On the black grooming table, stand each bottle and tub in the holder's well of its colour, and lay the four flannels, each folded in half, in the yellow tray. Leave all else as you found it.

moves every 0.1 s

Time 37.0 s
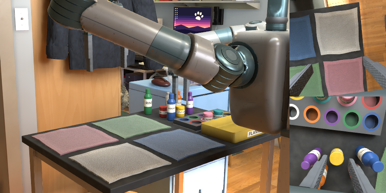C513 R543614708501600500421500438054e627531705 L468555584500600500423500436128e455502501

R499532504
R500529501
R501524500
R501515500
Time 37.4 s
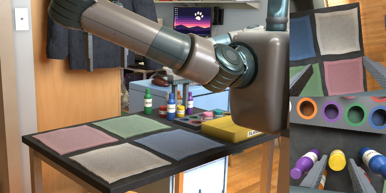C513 R543624709500600500421500438054e626536705 L468555584500600500423500436128e455502501

R501507500
hold
hold
hold
R501499500500500500495
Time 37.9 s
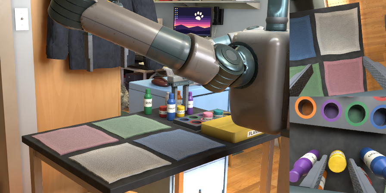C513 R543625709500600500421500438054e626537705 L468555584500600500423500436128e455502501

hold
R501499499500500500495
R501499499
R501499499500500500495
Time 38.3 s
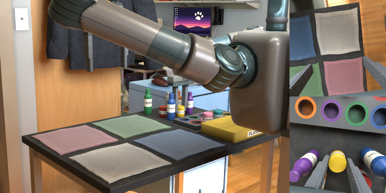C513 R543625709500600500421500438044e626537705 L468555584500600500423500436128e455502501

hold
R501499500500500500495
hold
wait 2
R501491499
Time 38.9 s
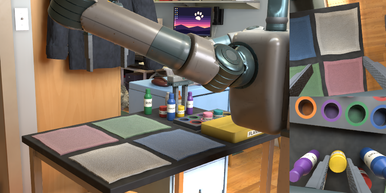C513 R543625709500600500421500438041e625537705 L468555584500600500423500436128e455502501

R501482499
R501470499
R503464498
R509463491
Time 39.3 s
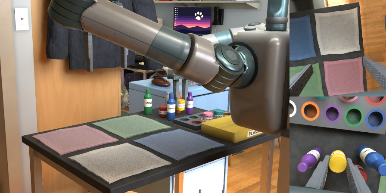C513 R543616708500600500421500438041e627533705 L468555584500600500423500436128e455502501

R517467482
R528477474e525484501
R538488470499500500500e534489502
R547496474
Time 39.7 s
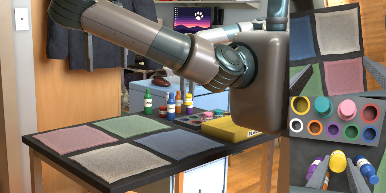C513 R552609700500600501421500438041e635528705 L468555584500600500423500436128e455502501

R553498481
R557500489
R558500494
R559500497
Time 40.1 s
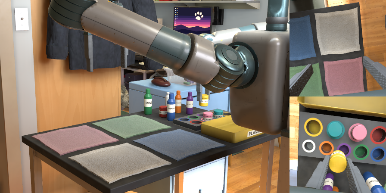C513 R568608697499600500421500438041e653528705 L468555584500600500423500436128e455502501

R559499498
R558500499e557504490
R556501499
R547508499
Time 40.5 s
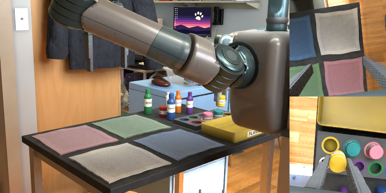C513 R590609696499600500421499438041e672530702 L468555584500600500423500436128e455502501

R535515499
R521521499
R510521499
R503514499
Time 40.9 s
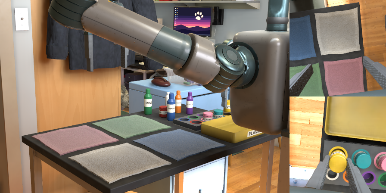C513 R597616696500600499421500438041e681534700 L468555585500600500423500436128e455502502

hold
hold
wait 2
R500500499
R500502499
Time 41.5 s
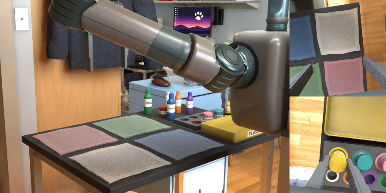C513 R597617696500600500421500438041e681535700 L468555585500600500423500436128e455502502

R500504499
R500505499
R500506499
R500506499
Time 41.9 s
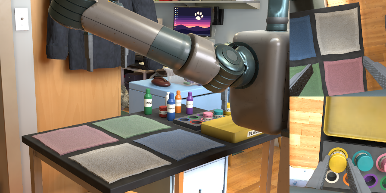C513 R597618696500600500421500438041e680535700 L468555585500600500423500436128e455502502

R501506499
R501506500
R501506500
R501507500
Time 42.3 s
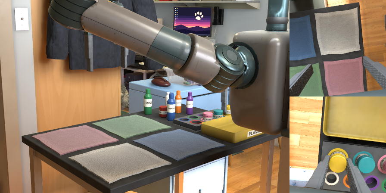C513 R597621696500600500421500438041e680536700 L468555584500600500423500436128e455502502

R500506499
R500504499
R500503499
R500502499
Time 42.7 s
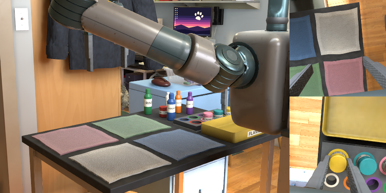C513 R597623696500600500421500438041e680537700 L468555585500600500423500436128e455502502

R501503499
hold
R501502499
hold
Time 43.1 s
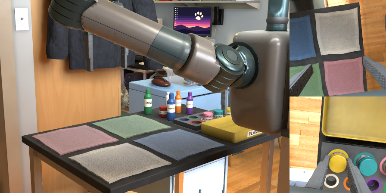C513 R597623696500600500421500438041e680538700 L468555584500600500423500436128e455502502

R501499500
hold
hold
R500499499
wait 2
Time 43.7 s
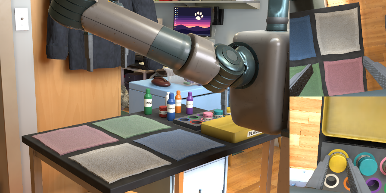C513 R597623696500600500421500438041e680538700 L468555585500600500423500436128e455502502

R501499499500500500513
hold
hold
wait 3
R500490500
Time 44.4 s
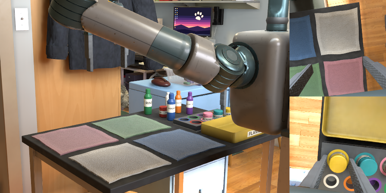C513 R597623696500600500421500438054e680538700 L468555584500600500423500436128e455502502

R500480499
R500468499501499501500
R501460499
R501455499
